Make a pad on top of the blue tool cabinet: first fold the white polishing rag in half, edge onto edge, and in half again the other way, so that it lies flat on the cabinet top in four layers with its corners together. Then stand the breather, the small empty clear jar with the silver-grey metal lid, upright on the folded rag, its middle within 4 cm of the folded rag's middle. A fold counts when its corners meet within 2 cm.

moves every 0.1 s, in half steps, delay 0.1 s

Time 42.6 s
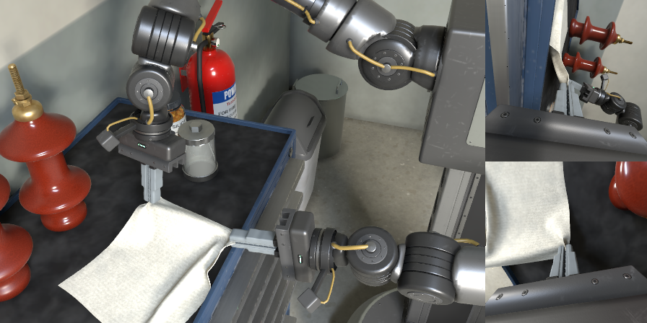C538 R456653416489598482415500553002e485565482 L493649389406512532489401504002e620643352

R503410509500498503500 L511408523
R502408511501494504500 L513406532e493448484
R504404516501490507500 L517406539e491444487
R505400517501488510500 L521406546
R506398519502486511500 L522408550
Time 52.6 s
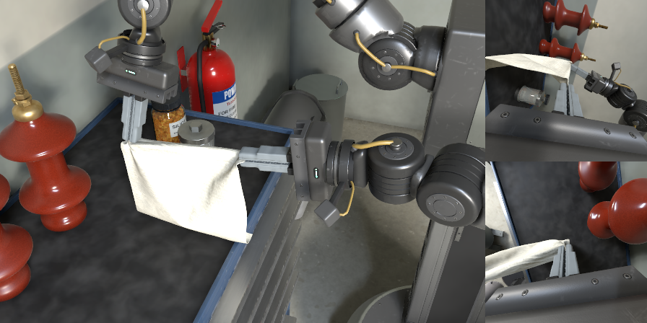C538 R454620410477596482408484535002e498546480 L497618395406512532488401504002e618617344

R478550441 L478544441e503520500
R476552440 L475546438
R476552440 L477544437
R478552441 L481546441
R483550450 L484548454
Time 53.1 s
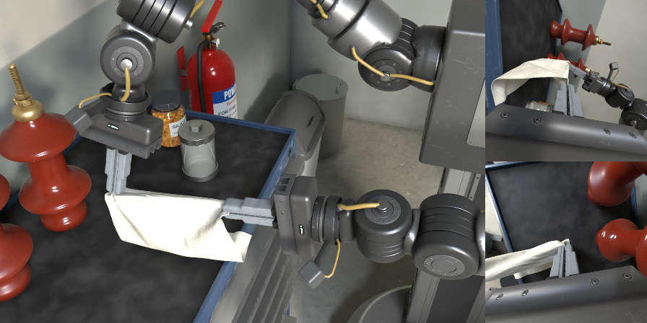C538 R448633395477596482408484535002e490550464 L491630380406512532488401504002e619622345

R493548484499500499500 L496544490
R506544521499500496500 L509540524
R516536546499500493500 L518534546
R518528549499500493500 L520524547
R515516530 L513514529
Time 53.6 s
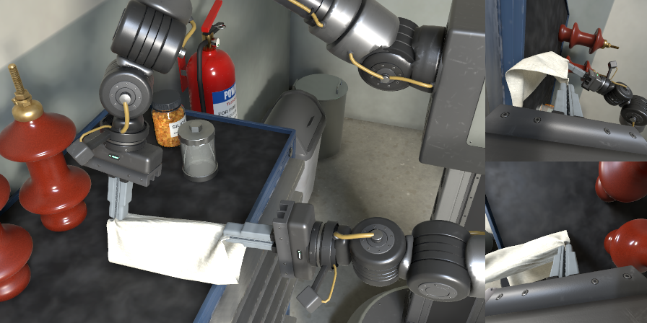C538 R448645396480596481407488535002e486557462 L492640382406512532488401504002e619630347

L505506509
hold
hold
hold
hold
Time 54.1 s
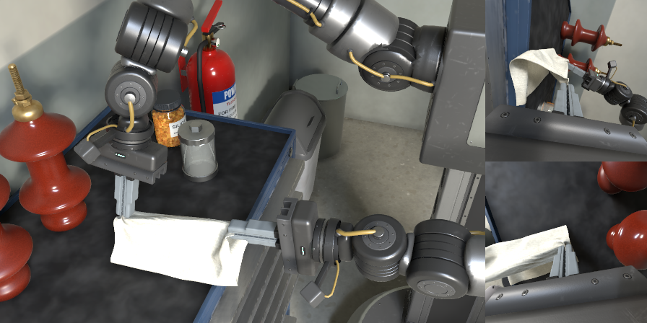C538 R449646398481596481407489535002e485559466 L493642384406512532488401504002e619632347

hold
R501500501
L501500501
hold
hold
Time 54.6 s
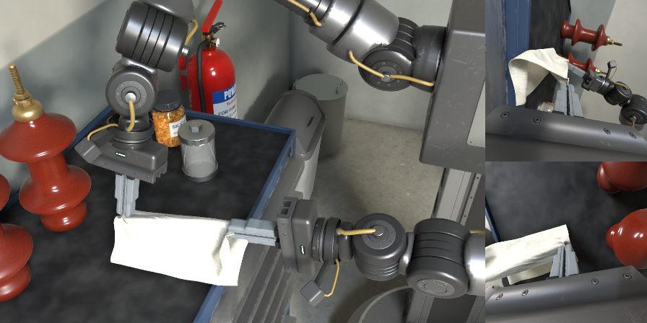C538 R449646398481596481407489535002e485559466 L493642384406512532488401504002e619632347

hold
hold
R507514516502498496500 L506512519500496500500
R513530532500496492500 L512524536500494500500
R514540539499494490500 L513532543501492501500
R513540534499494490500 L512536539
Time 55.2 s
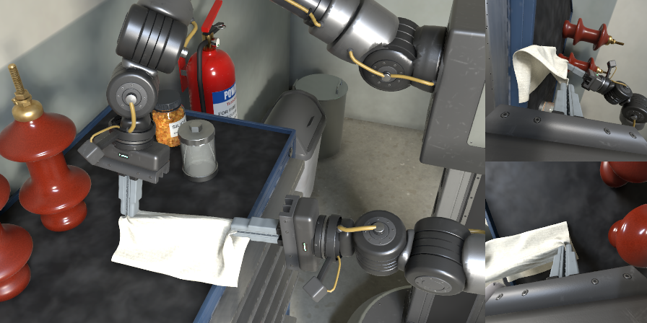C538 R450649401484597481406491534002e484561469 L494644388405512530488401504002e620634348

R512540527500494489500 L510538531500498500500e501524510
R511538520500494492500 L509538524
R508534517500496494500 L506536519
R505530514500498497500 L505532517
R505528511 L504528513
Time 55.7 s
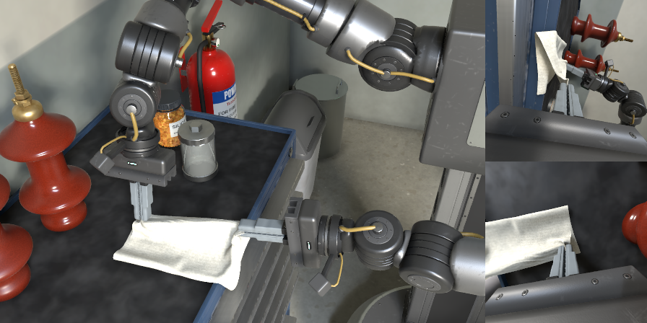C538 R453659408493598480404499529002e481568476 L496654395405512528488401503002e620642351

R504524507 L504526510
R503514503 L503516503
hold
hold
hold
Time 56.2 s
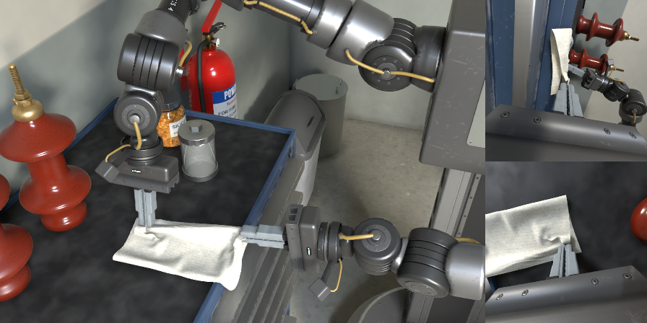C538 R454664410494598480404500529002e480572477 L496659397405512528488401503002e621645352

hold
R500500500
L501500499
R500500497
L501500499
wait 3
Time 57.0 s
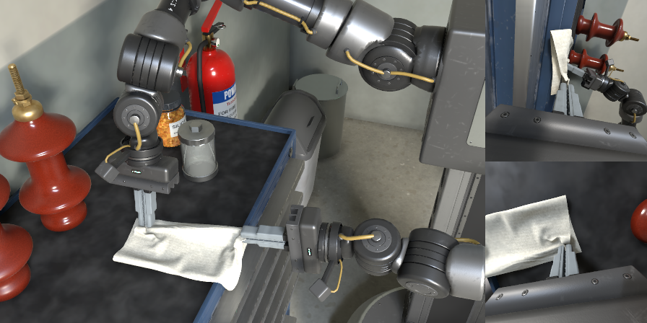C538 R454664410494598480404500529002e480572476 L497659397405512528488401503002e621645352

R497498503500500500532 L501492499500498500518
R493498504 L501486499
R487498504 L503486500
R484498504
R487498504
R494496503 L503498497
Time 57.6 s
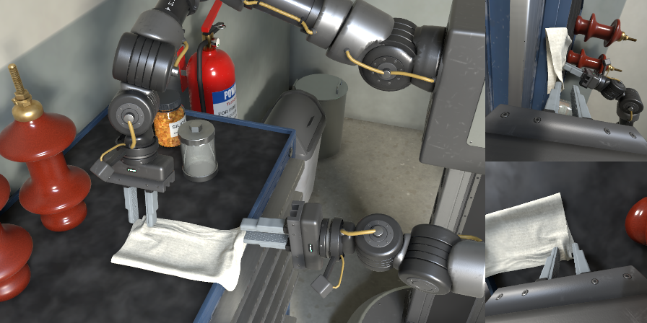C538 R451664410494598480404500529032e480572476 L497657397404512527488401503020e621644351

R499486501 L522496491
R501476501 L544494483
R503470500 L565492472500502500500
R504468499 L575486466499504499500e559488440
R504468496496498501500 L581482457499506496500e567474431
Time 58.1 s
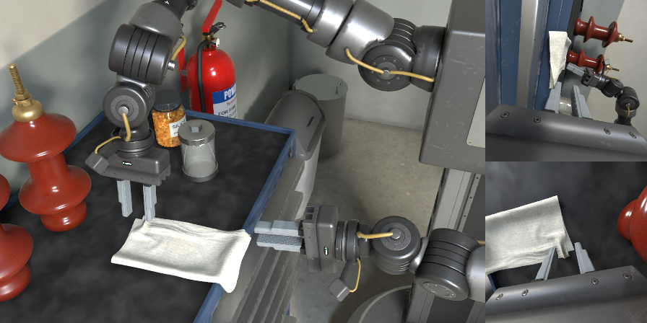C538 R450660411494598480404500529034e481569477 L504656394405512527488401503020e627645345

R504468496494498503500 L581478454497508494500e571466433
R506470495493498501500 L569480460497506494500e564470445
R506472495496498501500 L556484469499506496500e551476461
R504484496497498500500 L532492484e529486478
R501494499 L510496493
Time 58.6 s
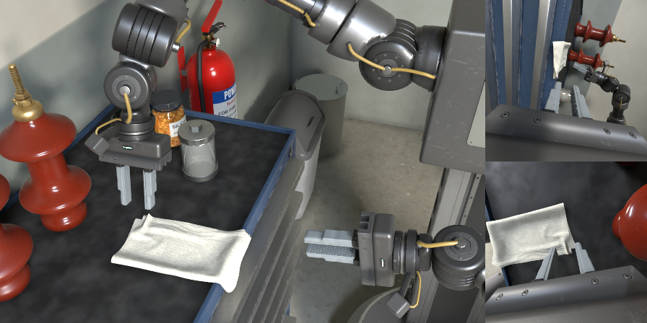C538 R452652410493597476404500528034e484566480 L523652384407517531484401506020e643638330

hold
hold
hold
R496514490509500497504
R491532478516502493500
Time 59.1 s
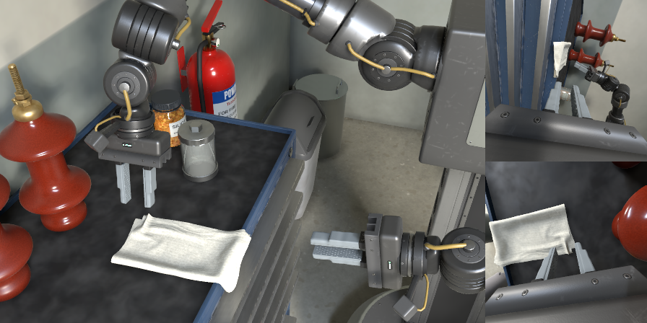C538 R452652410493597475404500527034e484566480 L524651383407517532484401506020e645637329

R485544473522502491500
R487544474520500492500
R492538480516500493500
R498532489509500495500
R499526496
